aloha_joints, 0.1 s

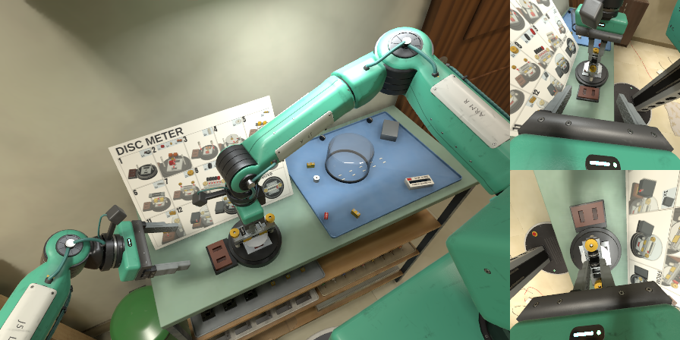R joints 106 2 -106 98 -76 72 6, 473 114 108, 0 0 -100, 100 -8 0, 19. L joints 94 78 -101 112 -38 62 -78, 476 281 158, -6 -82 -57, -100 8 0, 88. Torso joints 599. Base. Camera 109 242 763, 59 -26 -76, -48 -87 -7
[1.642, 1.370, -1.759, 1.961, -0.661, 1.083, -1.368, 0.80, 1.849, 0.032, -1.858, 1.702, -1.322, 1.265, 0.103, 0.17, 0.599, 0.000, 0.000, 0.000]

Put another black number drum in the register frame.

[1.642, 1.370, -1.759, 1.961, -0.661, 1.083, -1.368, 0.80, 1.843, 0.032, -1.864, 1.704, -1.329, 1.259, 0.105, 0.13, 0.599, 0.000, 0.000, 0.000]
